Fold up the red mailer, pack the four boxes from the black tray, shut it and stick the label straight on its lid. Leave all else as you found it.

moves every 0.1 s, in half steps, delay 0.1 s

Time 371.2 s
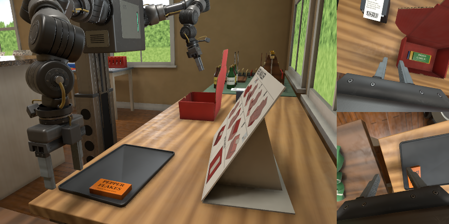C515 R441571373500600500536500593074e420476426 L546538601533594489468500405030e552443653

hold
hold
hold
R527498489
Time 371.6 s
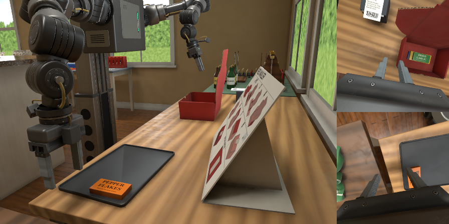C515 R441571374500600500536500593074e419476426 L546538601532594489468500405030e552443653

R553500480
R569502478500502500500e627540516
R560502481e622544525
R538496487e581530522
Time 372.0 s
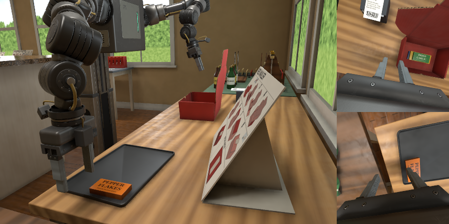C515 R451571370500600501536499593074e440482429 L547539601532594489468500405030e552443653

R515496493
hold
hold
hold
